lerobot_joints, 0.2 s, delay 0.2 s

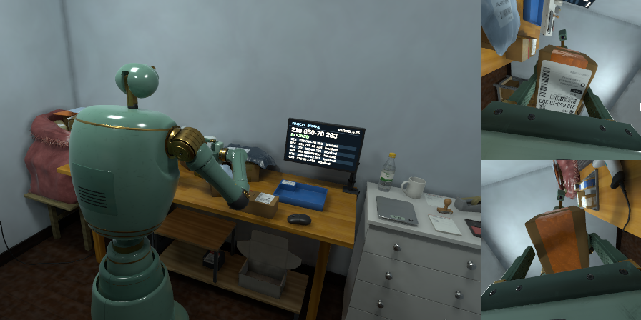R joints 30 33 -21 104 142 -77 43, 456 -88 250, -1 100 0, 0 0 -100, 102. L joints 29 5 -16 103 117 -88 58, 455 -29 248, -1 -100 -2, 0 -2 100, 80. Torso joints 288. Base. Camera -841 -787 786, 87 32 -37, 37 -93 6
{"right_j1.pos": 30.1, "right_j2.pos": 33.0, "right_j3.pos": -20.9, "right_j4.pos": 103.7, "right_j5.pos": 142.3, "right_j6.pos": -77.4, "right_j7.pos": 42.9, "right_grip.pos": 93, "left_j1.pos": 28.6, "left_j2.pos": 5.3, "left_j3.pos": -16.2, "left_j4.pos": 103.4, "left_j5.pos": 117.1, "left_j6.pos": -88.3, "left_j7.pos": 57.7, "left_grip.pos": 73, "t1.pos": 288.3, "forward.pos": 0.0, "left.pos": 0.0, "turn_left.pos": 0.0}

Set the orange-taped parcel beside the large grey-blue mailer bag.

{"right_j1.pos": 29.7, "right_j2.pos": 34.0, "right_j3.pos": -20.2, "right_j4.pos": 103.2, "right_j5.pos": 144.0, "right_j6.pos": -78.5, "right_j7.pos": 42.4, "right_grip.pos": 93, "left_j1.pos": 28.5, "left_j2.pos": 6.0, "left_j3.pos": -15.8, "left_j4.pos": 103.6, "left_j5.pos": 117.9, "left_j6.pos": -88.4, "left_j7.pos": 57.7, "left_grip.pos": 59, "t1.pos": 288.4, "forward.pos": 0.0, "left.pos": -0.1, "turn_left.pos": 0.0}
